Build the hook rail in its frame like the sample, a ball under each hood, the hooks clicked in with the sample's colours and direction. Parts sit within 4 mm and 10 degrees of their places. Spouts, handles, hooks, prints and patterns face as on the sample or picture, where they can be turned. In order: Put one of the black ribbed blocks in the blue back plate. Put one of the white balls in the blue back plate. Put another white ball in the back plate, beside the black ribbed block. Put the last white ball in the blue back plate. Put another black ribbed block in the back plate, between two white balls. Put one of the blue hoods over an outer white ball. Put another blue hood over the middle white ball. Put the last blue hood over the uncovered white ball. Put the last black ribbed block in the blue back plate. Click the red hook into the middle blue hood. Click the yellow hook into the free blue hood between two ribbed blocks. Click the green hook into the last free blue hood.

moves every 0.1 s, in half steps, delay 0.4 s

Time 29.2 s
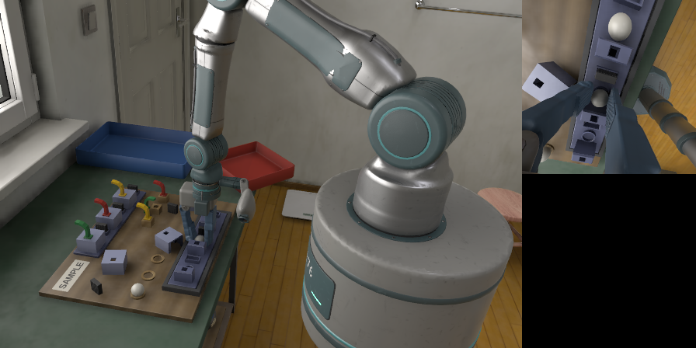C529 R479687487500600500599500483030e494529476

R504470498
R500446496
R496418490
R483406473500500500505
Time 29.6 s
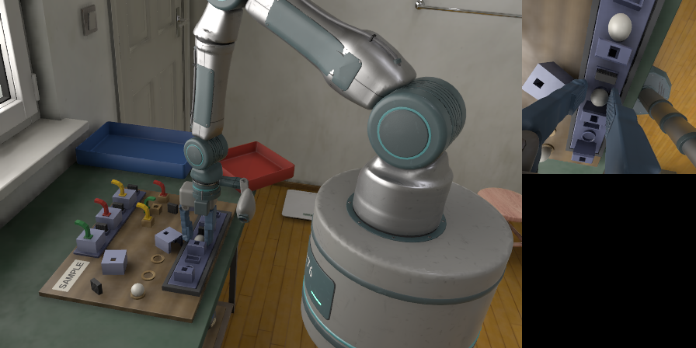C529 R479687487500600500599500483035e494529476

R468414449
R451442426
R441474410
R438504405
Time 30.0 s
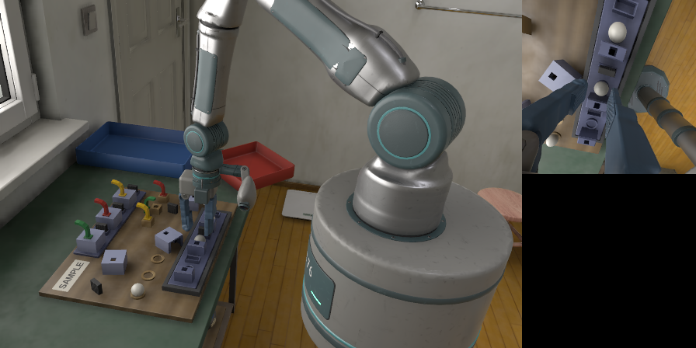C529 R479676486500600500598500483035e498519473

R438524405
R439540410
R443552414
R453556426
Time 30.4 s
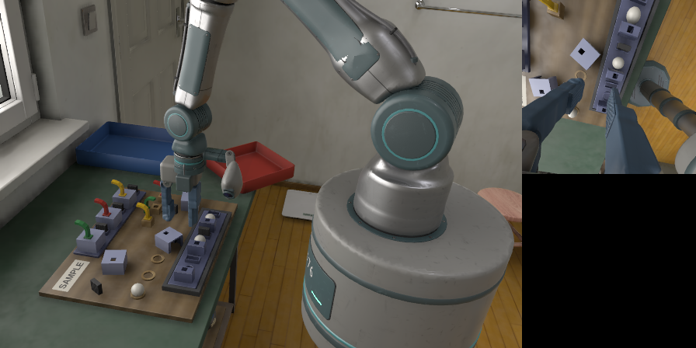C529 R469664472500600500598500483040e497509458

R466554445
R479544467
R493528484
R498514494
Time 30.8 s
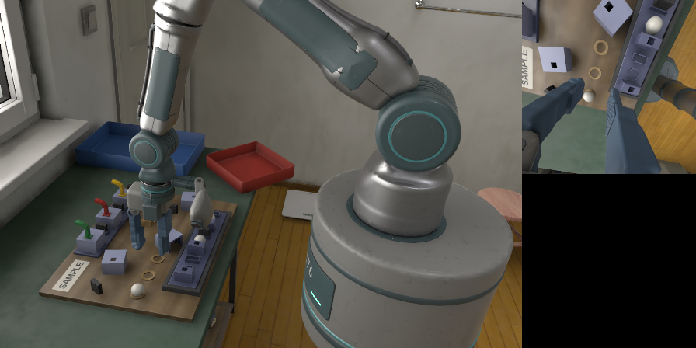C529 R456671454501600500598499483040e486517445

R502504498500500502500
R502500498
hold
hold
